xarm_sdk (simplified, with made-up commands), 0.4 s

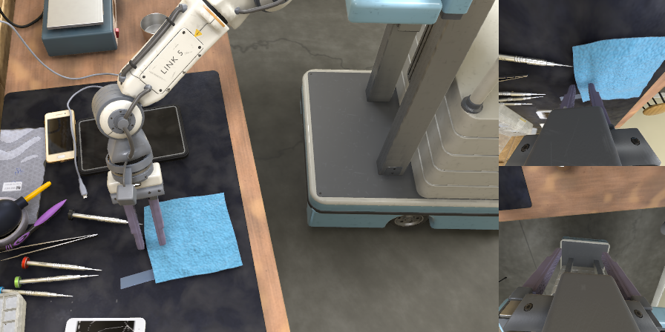R 537 60 944, 0 0 -100, 0 -100 0, 80. L 715 662 775, -11 41 -91, -97 -23 2, 25. Camera 562 1022 1569, -2 -54 -84, -100 -1 2
right.set_servo_cartesian([537.3, 60.2, 944.5, 180.0, 0.0, 0.0])
right.set_gripper_position(850)
left.set_servo_cartesian([714.5, 662.1, 775.3, 178.9, 25.0, -77.4])
left.set_gripper_position(264)

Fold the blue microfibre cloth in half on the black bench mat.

right.set_servo_cartesian([537.2, 60.1, 944.6, 180.0, 0.0, 0.0])
left.set_servo_cartesian([714.4, 661.9, 761.0, 178.9, 25.0, -77.0])
